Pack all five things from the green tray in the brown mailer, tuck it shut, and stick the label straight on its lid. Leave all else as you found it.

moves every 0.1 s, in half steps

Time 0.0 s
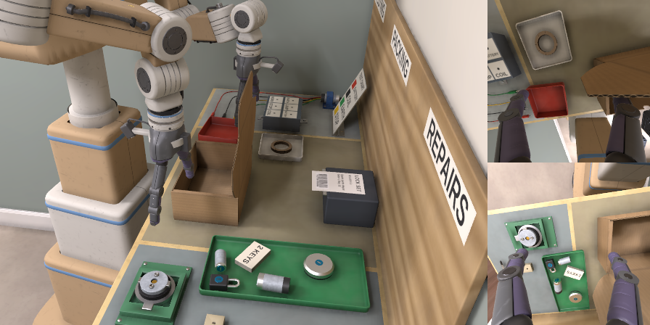C533 R469628418500600500531500595126t500426646i500574647e431534391 L504630512500600500468500405126t500575646i500426647e459591559

R498496502t500501500i500499500 L500498502
R503496492498500498500t500503501i500495502
R510496477497502493500t500511504i500483505
R519494457496506489500t500504500i500496500 L497496504
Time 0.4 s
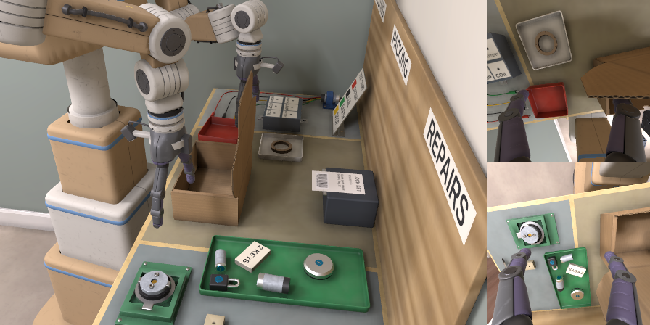C533 R471628415503600499532500595116t500432648i500564650e430533390 L505630512500600500468500405126t500575646i500426647e460591558

R527492437492508485500t500503499i500499498
R532492430491508480500t500501499i500503499
R532492426491506480500t500514503i500479503
R535490425491508480500t500508499i500492499
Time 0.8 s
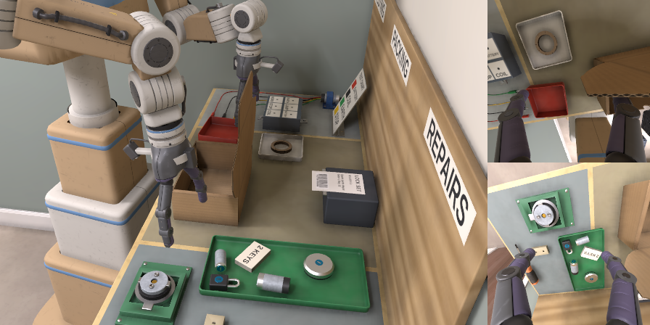C533 R478627400515599493537500593100t500440649i500556650e424533386 L504630512500600500468500405126t500575646i500426647e460591559

R535490425491508480500t500504500i500492501
R534492427491508480500t500512500i500483500
R532492428491508480500t500504499i500503498
R526492443492506485500t500501499i500505498
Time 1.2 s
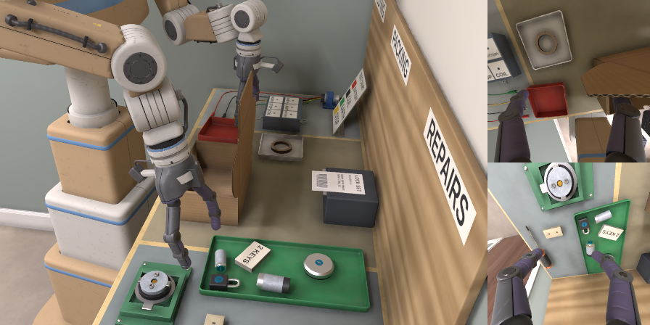C533 R486626384527595487543500590085t500448648i500549649e420534383 L505630512500600500468500405126t500575646i500426647e460591559

R517494460496504489500t500507499i500490498
R508496479497502493500t500499499i500502498
Rt500499499
R500496502t500495499i500508499
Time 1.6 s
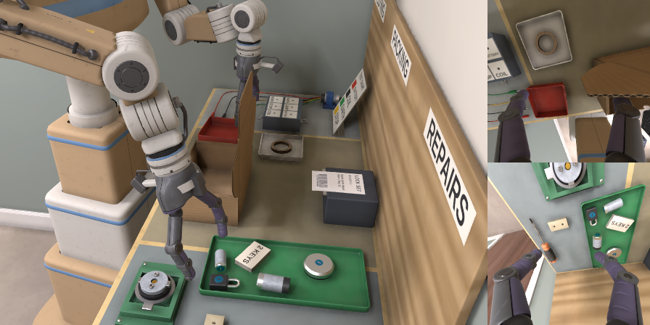C533 R488626380530594485544500590087t500448647i500551647e418534382 L504630512500600500468500405126t500575646i500426647e460591559

hold
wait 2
R497496504
R497492506
R497492506
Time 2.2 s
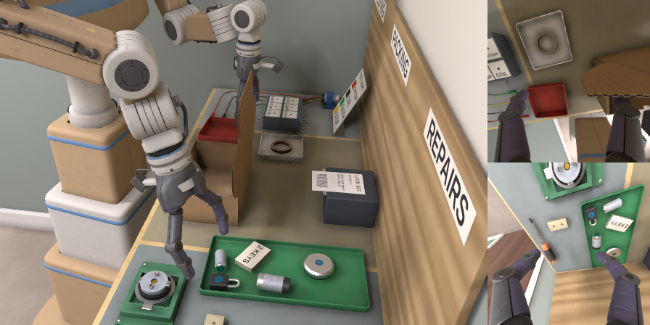C533 R488625380531594485544500590090t500446646i500553647e418534382 L504630512500600500468500405126t500575646i500426647e460591559

R497494506
hold
hold
hold
B499497505
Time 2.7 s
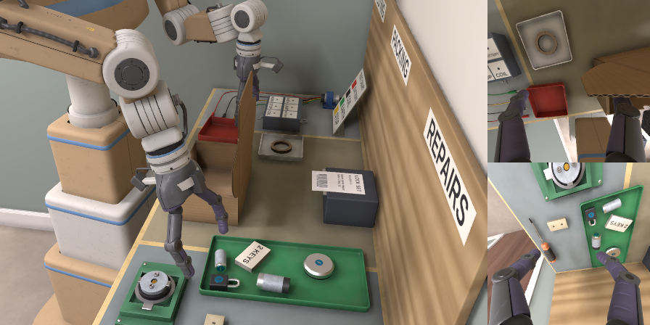C533 R488625380530594485544500590090t500446646i500553647e418534382 L504630512500600500469500405126t500575646i500426647e460591559

B497490517
L498498502 B494481531
B491473544
B489465556
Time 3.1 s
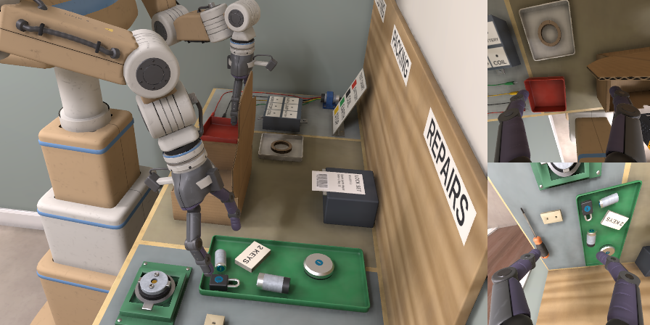C533 R495625382532594488535500594090t500446646i500553647e424534378 L499630515500600500478500402126t500575646i500426647e452591557

B488459567
B488456572
B487453576
B487450580
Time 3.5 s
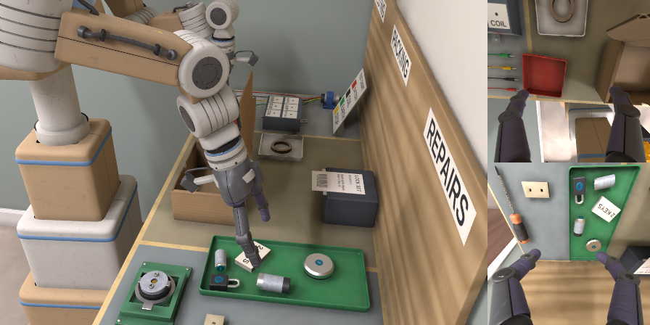C533 R511625388534594495514500599090t500446646i500553647e442534370 L487630519500600500499500400126t500575646i500426647e433591550

B487452578
B487456573
B488460566
B490465557
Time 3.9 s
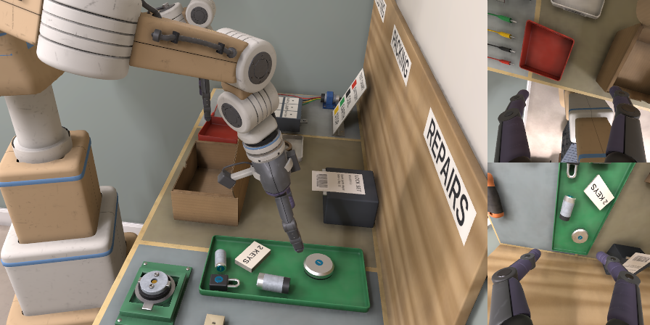C533 R525625397534594502494500600090t500446646i500553647e461534365 L475630520500600500519500402126t500575646i500426647e414591540

B492472545
B494481531
B496490517
hold
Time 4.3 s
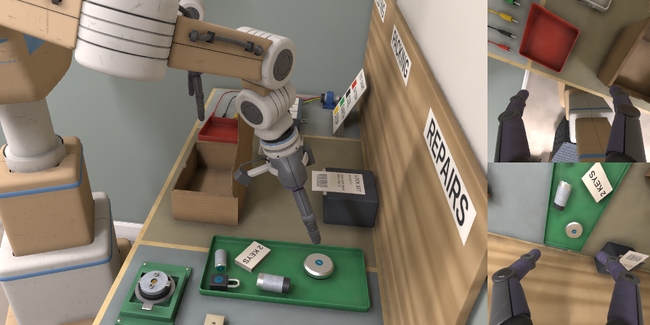C533 R529625401534594504486500599090t500446646i500553647e471534364 L470630519500600500527500404126t500575646i500426647e407591533

hold
hold
hold
hold
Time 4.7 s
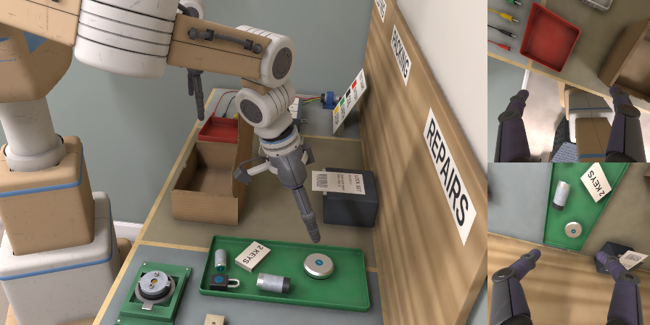C533 R529625401534594504486500599090t500446646i500553647e471534364 L470630520500600500527500404126t500575646i500426647e407591533

hold
hold
Rt500501500 L500496502500502498500t500499500i500501500
R501500504500496500500i500499500 L509488506505508495500t500497501i500505502
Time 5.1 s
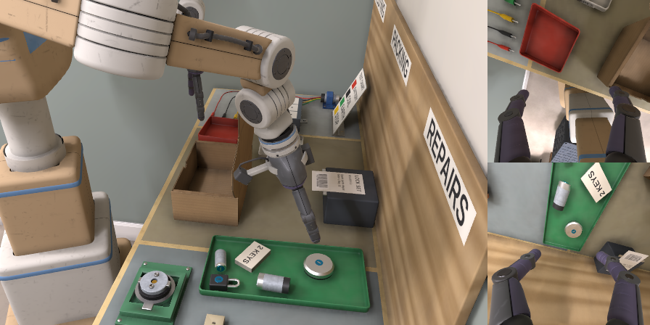C533 R529625401534594504486500599090t500447646i500553647e471534364 L471630520501600501526500403126t500574646i500427647e407591533

R507504505500492500500t500502500i500501500 L523478510512518490500t500496500i500504500
R509506506500492500500t500507500i500492500 L540464517519532481500t500490503i500515504
R509506506500490500500t500502500i500497500 L555452521525544474500t500498499i500502499
R509506508500490498500t500509500i500485500 L563444527527550472500t500496501i500506501
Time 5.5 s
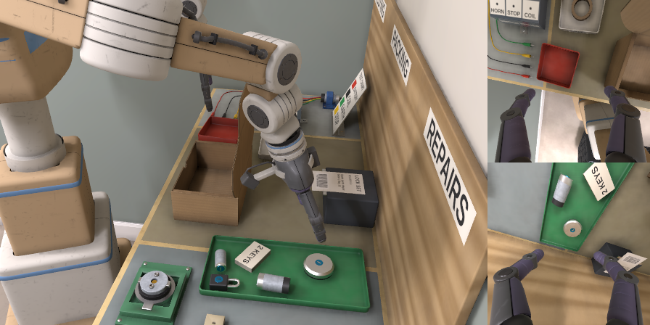C533 R532627402533594507479500598081t500451646i500549647e471535366 L481622523517598513502513401115t500567647i500436649e410588537

R507506507500490498500t500499500i500500499 L564444527529550470500t500486502i500521502
R509506508500492500500t500504500i500491499 L563444525529550470500t500498499i500500498
R509506506500490500500t500498500i500504500 L562442520530552468500t500501499i500499499
R509506508500490500500 L558442518531552471500t500490500i500514500
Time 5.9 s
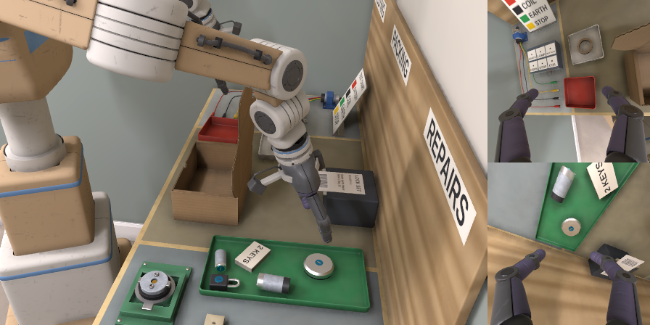C533 R534629403533594509473500596074t500454646i500544647e472536368 L495611528543587523472537411105t500563647i500441648e414585544

R509506506500490498500t500499500i500504500 L554440515533552471500t500498499i500499498
R509506506500490500500 L551438508539554474500t500499498i500495498
R509504506500492500500t500501500i500499500 L552432503546556477500t500495499i500504499
R507504507500492500500t500505500i500493500 L549430496550558478500t500499499i500499499
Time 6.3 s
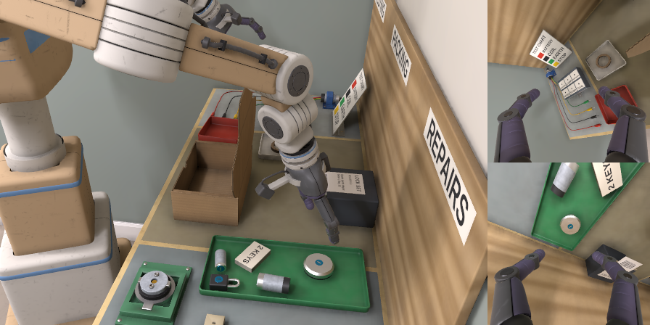C533 R537631404532594511467500594076t500453646i500546647e473537371 L507598529566571525451566442091t500555647i500447648e417581552

R507506505500492498500t500500499i500499500 L544432493550558478500t500491500i500513500
R507506505500492500500t500506499i500491499 L536434488550560478500t500500499i500498499
R507502505500492500500t500499500i500502500 L531440487548558480500t500491500i500512500
R503500505 L525444484550556482500t500501500i500497499
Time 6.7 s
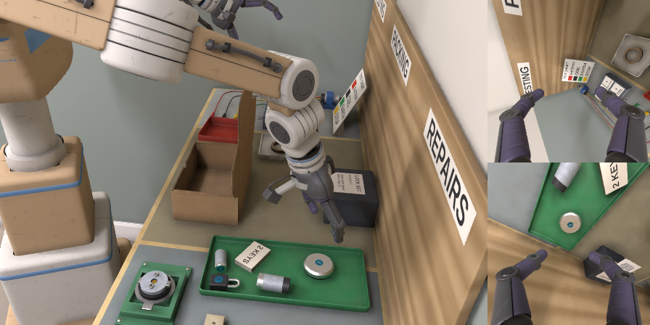C533 R539633405531594513461500592069t500457646i500541647e474539373 L516584526584551516449586493079t500549646i500454647e420573563

L519448481554554482500t500502500i500499499
Ri500502500 L512454478555552485500t500502500i500495499
L506460475557552487500i500501500e513438543
L500466476559552487500t500498500i500501500
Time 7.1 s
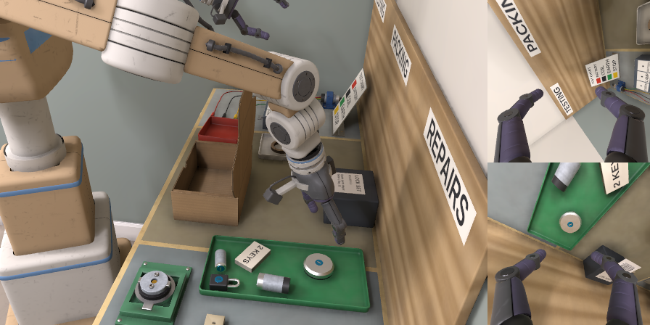C533 R539633405531594513461500592073t500455646i500544647e474539373 L519575521592539501465582545084t500551646i500451647e423561572

L494474477559552485500t500498500
L487482480557552487500t500494500i500507500
L483486481559554489500t500497500i500502500
L476494484560552492500t500492500i500513500
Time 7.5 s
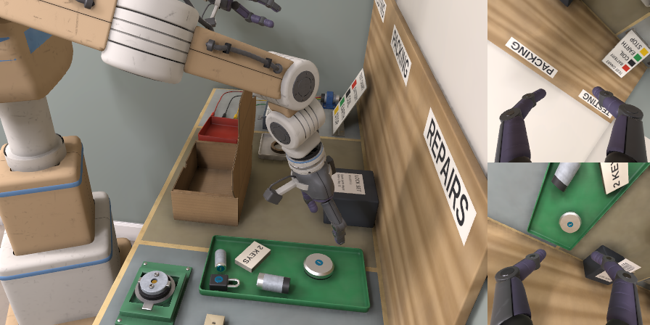C533 R539633405531594513461500592073t500455646i500544647e474539373 L517572516592534481496556582075t500547646i500455647e422550580

L472502487560552492500t500499500i500499500
R496496501 L465510492560552492500t500498500i500507500
L460516499560552494500i500497500e485458528
L452522506560552494500e483456528
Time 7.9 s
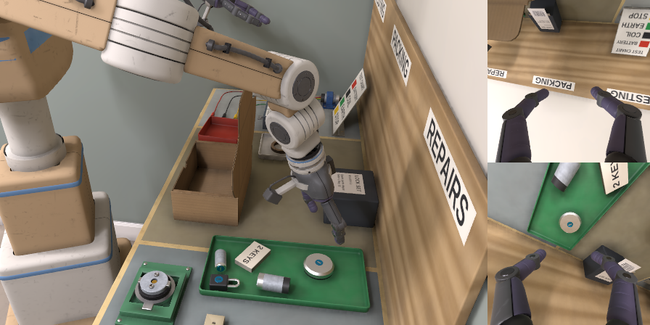C533 R539633405531594513461500592073t500455646i500544647e474539373 L509575514584541465531516594068t500544646i500459647e419542586

L447526512558554495500t500497500i500500499
L438532520557556499500t500495499i500509499
L433536527557556501500t500496500i500504500
L425538536554554503500t500492499i500511499
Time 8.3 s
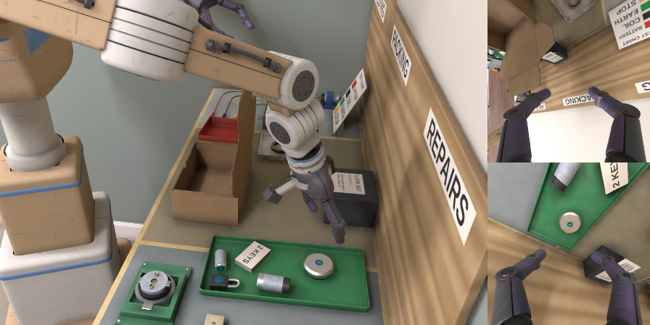C533 R539633405531594513461500592073t500455646i500544647e474539373 L496583518569557454565480573059t500539646i500463646e414534592

L422536540550552502500t500483497i500522495
L424530540542548505500t500496500i500506500
L431526537531542507500t500490499i500513498
L431524539527542510500t500504502i500491503
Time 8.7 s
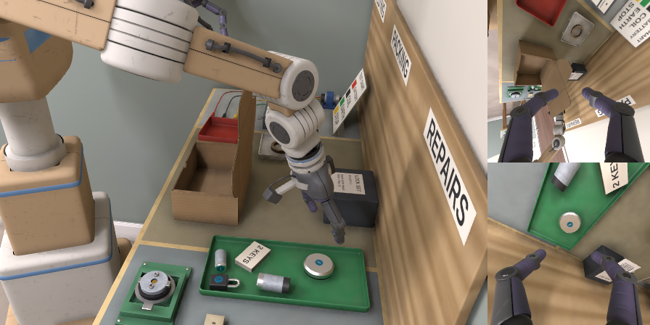C533 R539633405531594513461500592073t500455646i500544647e474539373 L481590526551572452585467541033t500527645i500478645e407529597

L428524541525540510500t500501501i500496502
L424522544525540510500i500493502
L428522541523538510500t500499500i500499500e482476509
L442516533519532509500e491480505
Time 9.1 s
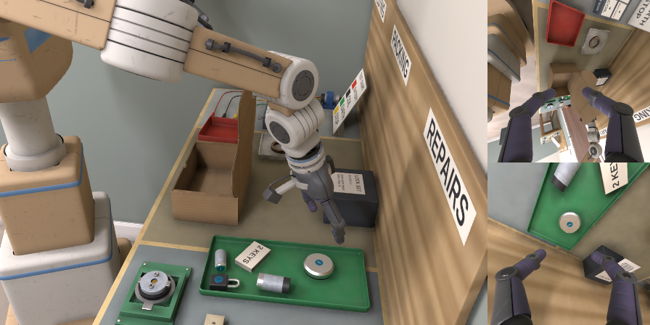C533 R539633406531594513461500592073t500455646i500544647e474539373 L466596535533582453594468510041t500530646i500472647e401525600

L460510522513522506500
L478504513508510503500
hold
hold
hold
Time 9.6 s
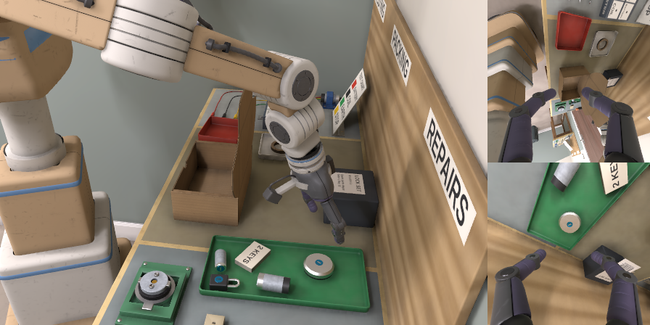C533 R539633406531594513461500592073t500455646i500544647e474539374 L462597537528585455595470502040t500529646i500472646e400523601

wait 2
R496496497 L496496497
hold
L496496499
hold
R498498500
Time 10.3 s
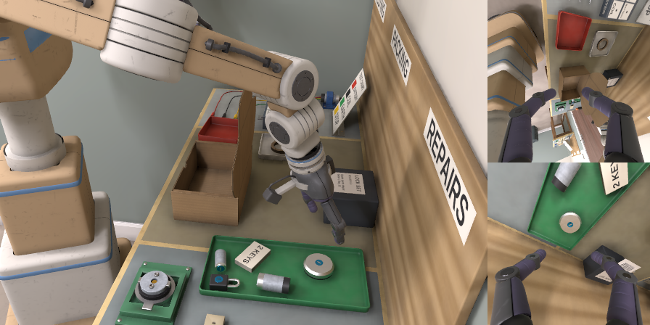C533 R539633405531594513461500592073t500455646i500544647e474539373 L462597537528585455595470502040t500529646i500472646e400523601

hold
R496508499e499522504 L498508500e504526499
R496524499e496550499 L496524499500502500500e504560501
R496542497e494572499 L496542499e502586500
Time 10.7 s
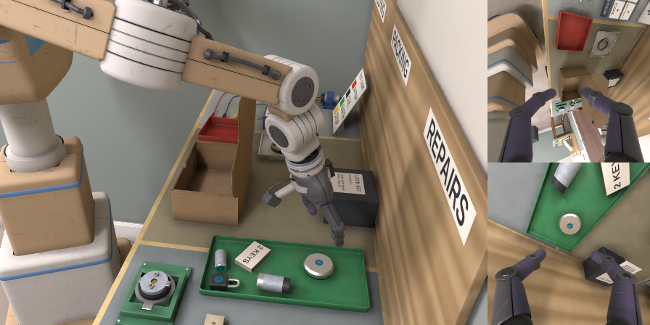C533 R539636405531594513461500592073t500455646i500544647e474543373 L462599537527585455595470501040t500529646i500472646e400529601

R498548500e494578501 L498550500e504590499
R496552499e495578505 L498552498e505590497
R496550499e495574505 L498550498e505586495
R498538500e495564503 L498538500e505574495
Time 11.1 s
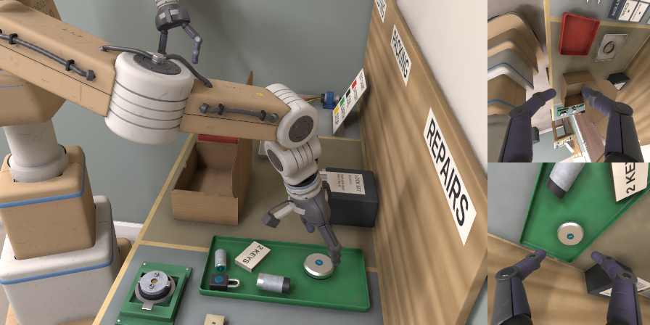C533 R539647405531594513461500592073t500455646i500544647e472559372 L462610537527585455595470501040t500529646i500472646e400547601

R498520500e498550502 L498522500e505560495
Re498528502 Le505536495
L498496500
hold
